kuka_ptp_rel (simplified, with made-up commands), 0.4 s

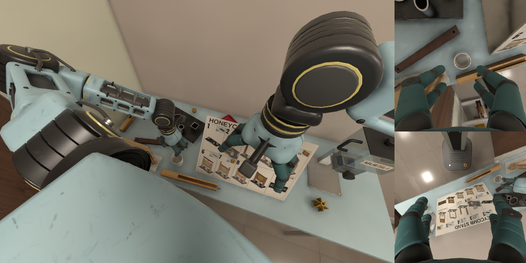R joints 103 10 -78 114 107 -97 16, 282 43 1294, 0 0 -100, 0 100 0, 112, tips 19 -66 131, 19 66 131, -19 66 131, -19 -66 131. L joints 12 91 -52 132 61 -61 143, 278 329 1006, -1 -1 -100, 5 -100 1, 54, tips 19 36 131, 19 -35 131, -19 -35 131, -19 34 131. Torso joints 915. Base. Camera 107 48 1602, 42 35 -84, 65 -76 0

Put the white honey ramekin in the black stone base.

L: PTP_REL {A1 -2.14, A2 -7.71, A3 -1.99, A4 -7.42, A5 -5.84, A6 1.15, A7 -0.02}
L: GRIP(56.1)
